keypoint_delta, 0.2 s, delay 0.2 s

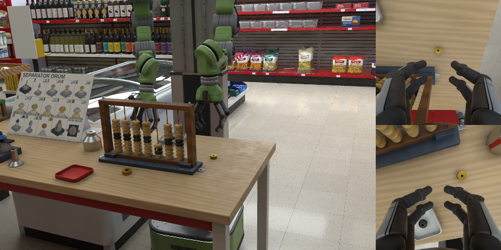R -197 502 1528, -10 97 -20, -80 4 60, 22, tips 18 -19 146, 18 19 145, -18 19 146, -18 -19 146. L 59 439 1343, -1 100 -1, 91 0 -42, 48, tips 19 32 147, 18 -32 147, -18 -31 147, -18 31 147. Base. Camera 1372, -1 31 95, 100 5 0

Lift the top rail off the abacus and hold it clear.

R578508458477463427463465420t500499501i500502501m500501501r500498501 L478393495485501474519501531t500500500i500500500m500499500r500500500 B500500500
